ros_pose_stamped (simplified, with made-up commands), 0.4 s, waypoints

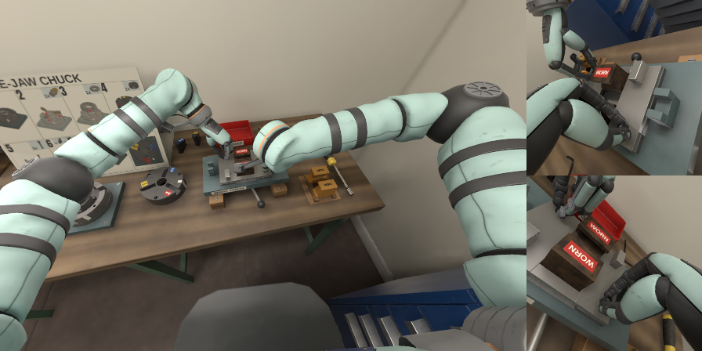R 475 -49 90, 0 0 -100, 100 -1 0, 0, tips 12 32 104, 14 49 105, 5 37 56. L 532 72 90, 0 2 -100, 42 91 2, 0, tips 12 -29 104, 14 -46 105, 5 -37 57. Base. Camera 159 -8 487, 59 -7 -81, -9 -100 2
right_pose: {position: {x: 0.4754, y: -0.0491, z: 0.0903}, orientation: {x: 0.710, y: 0.705, z: -0.002, w: 0.001}}
right_gripper: {position: 0.0000}
right_thumb: {thumb_x: 0.0122, thumb_y: 0.0315, thumb_z: 0.1039}
right_index: {index_x: 0.0142, index_y: 0.0490, index_z: 0.1055}
right_middle: {middle_x: 0.0052, middle_y: 0.0366, middle_z: 0.0564}
left_pose: {position: {x: 0.5324, y: 0.0723, z: 0.0902}, orientation: {x: 0.216, y: 0.976, z: 0.008, w: 0.000}}
left_gripper: {position: 0.0001}
left_thumb: {thumb_x: 0.0124, thumb_y: -0.0289, thumb_z: 0.1041}
left_index: {index_x: 0.0143, index_y: -0.0465, index_z: 0.1053}
left_middle: {middle_x: 0.0051, middle_y: -0.0367, middle_z: 0.0571}
base: {forward: 0.0000, left: 0.0000, turn_left: 0.000}

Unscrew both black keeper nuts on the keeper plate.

right_pose: {position: {x: 0.4745, y: -0.0494, z: 0.0900}, orientation: {x: 0.357, y: 0.934, z: 0.001, w: -0.002}}
right_gripper: {position: 0.0001}
right_thumb: {thumb_x: 0.0139, thumb_y: 0.0408, thumb_z: 0.1007}
right_index: {index_x: 0.0152, index_y: 0.0382, index_z: 0.1015}
right_middle: {middle_x: 0.0052, middle_y: 0.0366, middle_z: 0.0543}
left_pose: {position: {x: 0.5322, y: 0.0730, z: 0.0909}, orientation: {x: -0.199, y: 0.980, z: 0.004, w: 0.004}}
left_gripper: {position: 0.0006}
left_thumb: {thumb_x: 0.0139, thumb_y: -0.0396, thumb_z: 0.1007}
left_index: {index_x: 0.0156, index_y: -0.0363, index_z: 0.1012}
left_middle: {middle_x: 0.0051, middle_y: -0.0368, middle_z: 0.0541}
base: {forward: -0.0001, left: 0.0000, turn_left: 0.000}
